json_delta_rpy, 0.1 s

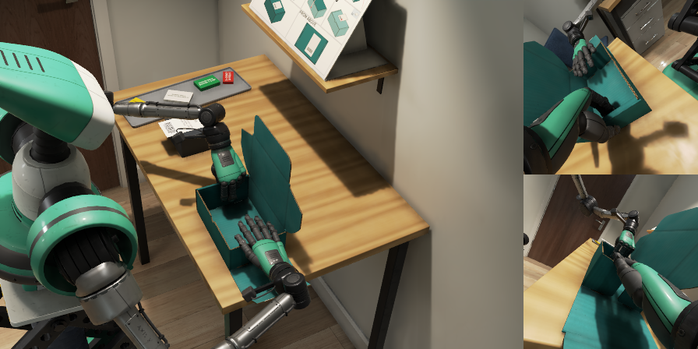R 442 -110 10, -5 57 -82, 12 82 56, 26, tips 50 106 73, 26 141 100, 4 154 102, -17 145 97, -39 124 83. L 466 106 42, 3 8 -100, 2 100 8, 9, tips 15 -30 126, 23 -55 123, 5 -55 123, -10 -43 53, -22 -42 50. Base. Camera -45 -1075 1255, 35 66 -66, 89 -45 2

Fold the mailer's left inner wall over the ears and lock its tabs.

{"right": {"grip": 0.30}, "left": {"position": {"x": -1.5, "y": -0.1, "z": -2.4}, "rotation": {"roll": -0.2, "pitch": 0.2, "yaw": 0.4}, "grip": 0.01}}
